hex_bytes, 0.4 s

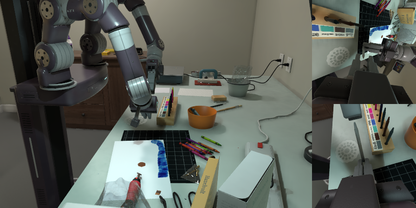R -37 377 920, 10 71 70, 99 0 -14, 7. L -24 300 1007, -10 70 -71, -9 -71 -70, 22. Base. Camera 442, 0 34 94, 100 1 0

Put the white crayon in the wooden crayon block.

800800800800800800EFC803800956800800800C3D800800800
